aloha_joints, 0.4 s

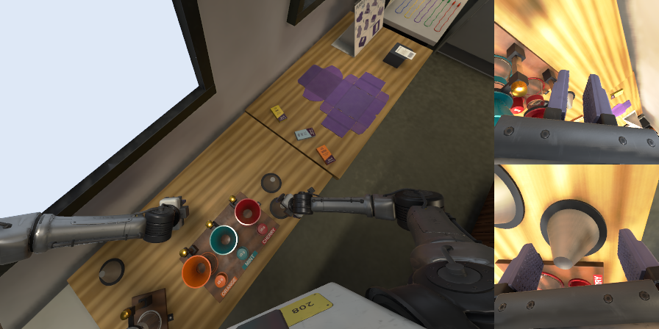R joints 15 47 -76 98 23 -51 -54, 279 -245 65, 14 8 -99, -85 -50 -17, 94. L joints 84 36 -136 123 23 -55 -167, 394 167 278, 39 -12 -91, 88 -25 41, 21. Torso joints 639. Base. Head -20 69. Camera 213 -19 962, 34 -12 -93, -34 -94 0
[1.474, 0.631, -2.382, 2.151, 0.407, -0.966, -2.907, 0.23, 0.260, 0.813, -1.321, 1.705, 0.404, -0.883, -0.944, 1.00, 0.639, 0.000, 0.000, 0.000, -0.349, 1.200]

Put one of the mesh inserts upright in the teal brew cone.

[1.474, 0.631, -2.382, 2.151, 0.407, -0.966, -2.907, 0.23, 0.250, 0.737, -1.330, 1.592, 0.379, -0.839, -0.949, 1.00, 0.639, 0.000, 0.000, 0.000, -0.348, 1.200]
